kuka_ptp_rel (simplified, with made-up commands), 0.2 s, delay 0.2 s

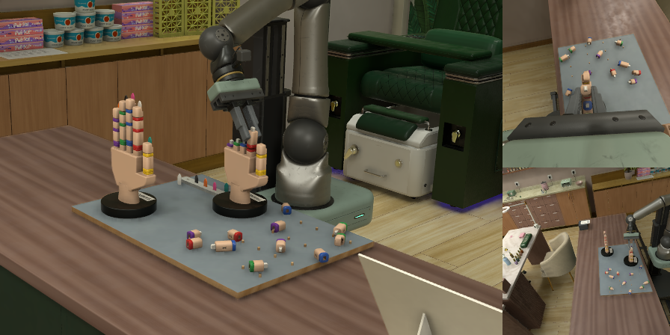R joints 63 -11 -22 122 39 64 -94, 189 -341 196, 63 -9 -77, -13 -99 1, 18. Torso joints 318. Base. Camera 1429 -1541 670, -68 66 -30, 69 72 3

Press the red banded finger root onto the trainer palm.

PTP_REL {A1 -0.09, A2 0.26, A3 -0.13, A4 0.46, A5 0.29, A6 -0.50, A7 -0.54}
GRIP(0.3)
